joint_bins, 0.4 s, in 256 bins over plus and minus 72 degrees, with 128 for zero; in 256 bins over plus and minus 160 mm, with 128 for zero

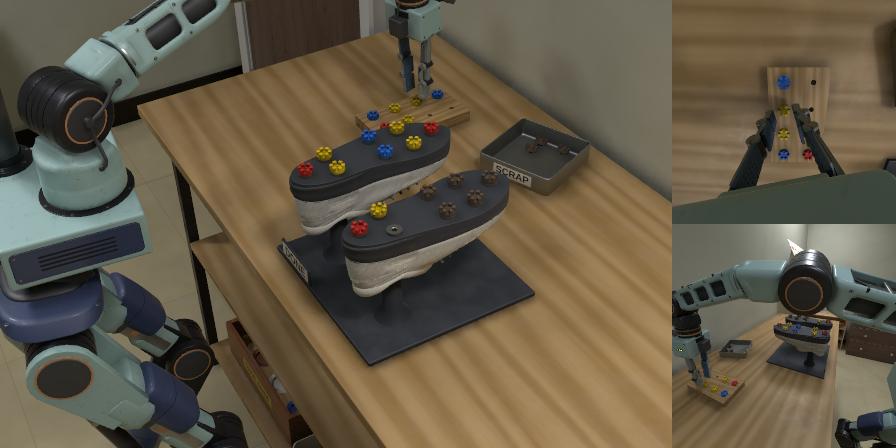R joints -25 70 -24 38 25 72 -11, 705 215 70, 5 2 -100, 36 -93 0, 31. Torso joints 341. Base. Camera -14 -1314 1044, 26 74 -62, 93 -37 -6

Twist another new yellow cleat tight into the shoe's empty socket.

128 130 129 129 128 125 128 57 128 128 128 128
